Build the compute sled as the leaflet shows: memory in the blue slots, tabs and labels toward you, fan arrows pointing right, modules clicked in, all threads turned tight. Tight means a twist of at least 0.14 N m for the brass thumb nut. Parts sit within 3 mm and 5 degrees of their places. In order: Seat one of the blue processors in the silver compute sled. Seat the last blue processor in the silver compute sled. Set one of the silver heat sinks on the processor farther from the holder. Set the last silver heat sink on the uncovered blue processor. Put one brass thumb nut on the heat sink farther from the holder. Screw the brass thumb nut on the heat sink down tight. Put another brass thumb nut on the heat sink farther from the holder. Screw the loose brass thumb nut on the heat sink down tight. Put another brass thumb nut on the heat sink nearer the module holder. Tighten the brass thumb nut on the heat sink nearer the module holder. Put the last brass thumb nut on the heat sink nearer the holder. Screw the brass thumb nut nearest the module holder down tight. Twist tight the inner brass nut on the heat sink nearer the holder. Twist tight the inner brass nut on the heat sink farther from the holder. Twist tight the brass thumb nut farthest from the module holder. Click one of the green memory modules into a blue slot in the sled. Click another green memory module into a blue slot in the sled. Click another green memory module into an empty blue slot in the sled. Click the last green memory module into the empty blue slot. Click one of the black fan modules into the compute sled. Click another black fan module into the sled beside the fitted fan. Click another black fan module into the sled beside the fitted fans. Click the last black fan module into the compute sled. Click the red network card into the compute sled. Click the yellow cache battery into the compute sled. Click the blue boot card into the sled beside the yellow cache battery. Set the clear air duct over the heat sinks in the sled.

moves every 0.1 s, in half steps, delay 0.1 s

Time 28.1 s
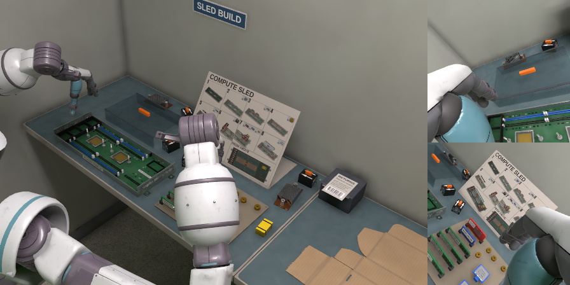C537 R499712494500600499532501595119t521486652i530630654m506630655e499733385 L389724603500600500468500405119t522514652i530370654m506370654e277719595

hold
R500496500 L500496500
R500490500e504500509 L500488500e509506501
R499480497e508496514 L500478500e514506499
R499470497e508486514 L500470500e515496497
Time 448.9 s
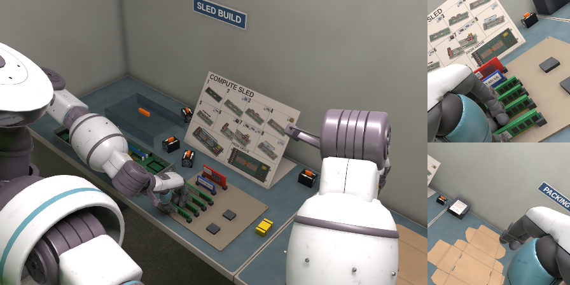C537 R565651402500600499567501574119t521486652i530630654m506630655e527676306 L474773524511599513435517426012t521458653i534425655m509426655e368694572

Lt500495500i500505500m500506500
Lt500500499i500505500m500501500
Lt500498499i500501500m500502499
Lt501486495i499505497m499506496
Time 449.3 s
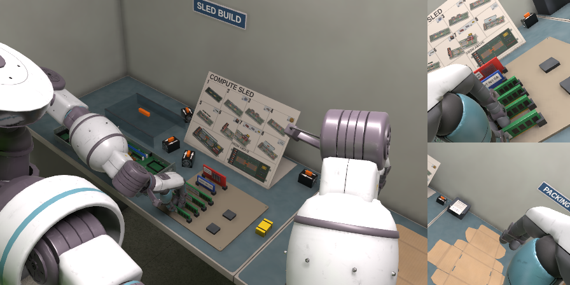C537 R565651402500600499567501574119t521486652i530630654m506630655e527676306 L474773524511599513435517426003t521455654i534431655m509431656e368694572

Lt503475491i498509496m499511494
Lt504468487i497513495m499514493
Li497513495m499514493
hold
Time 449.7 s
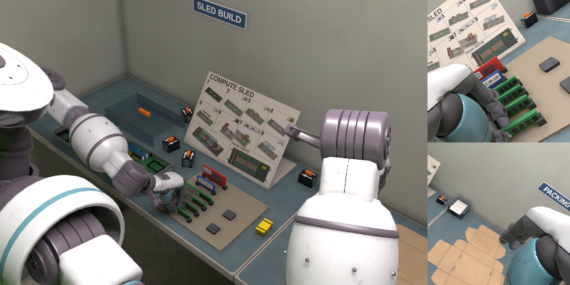C537 R565651402500600499567501574119t521486652i530630654m506630655e527676306 L474773524511599513435517426000t522452653i534432654m509432654e368694572

hold
L500490500
L500480500
L502466501
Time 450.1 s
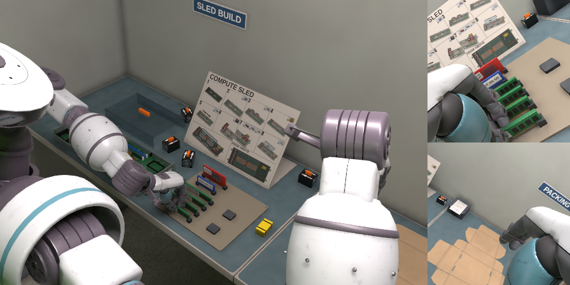C537 R565651402500600499567501574119t521486652i530630654m506630655e527676306 L474771524511599513435517426000t522452653i534432654m510432654e367693573

L502458501e499476506
L500462500e499476506
L498474499e500484504
L500488500
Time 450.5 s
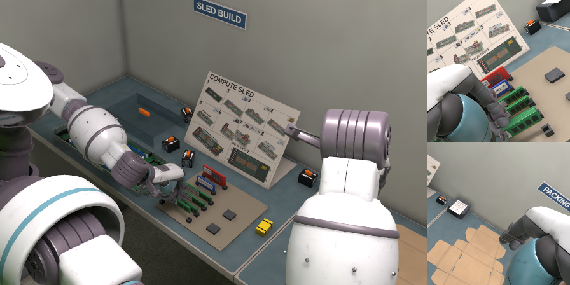C537 R565651402500600499567501574119t521486652i530630654m506630655e527676306 L474764524511599513435517426000t522452653i534432654m510432654e367690573

hold
hold
hold
L496490507
L492480518
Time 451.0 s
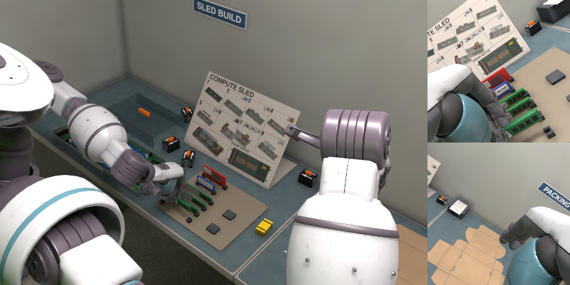C537 R565651402500600499567501574119t521486652i530630654m506630655e527677306 L474763524511599513434516426000t522452653i534432654m510432654e366688574

L485478542
L475484567497500501500e429468507
L467492585e412464504
L464498595e406468499
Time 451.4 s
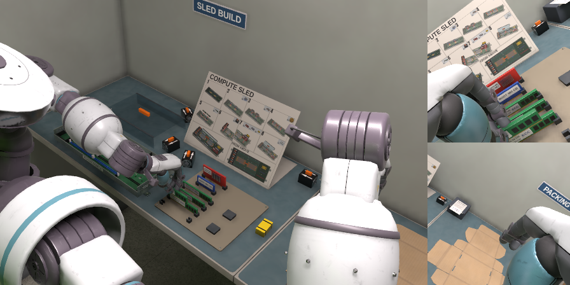C537 R565651402499600499567501574119t521486652i530630654m506630655e527677306 L471759533510599512434516426000t522452653i534432654m510432654e358684575

L462500598499500502500e406474494
L461500595e413476491
L461500595497500501500e419476488
L461498595e423478485
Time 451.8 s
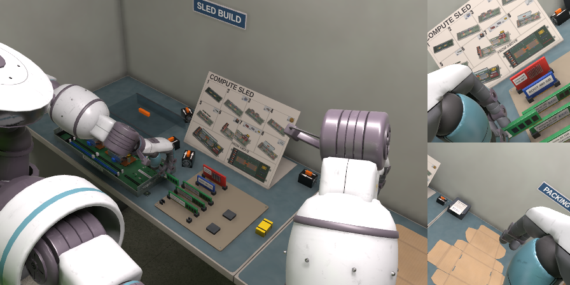C537 R565651402499600499567501574119t521486652i530630654m506630655e527677306 L462759556509599511434514426000t522452653i534432654m510432654e334677573

L457500595e427482483
L452500595500500500500e430484481
L448500590e433484480
L445498586499500502500e439486478
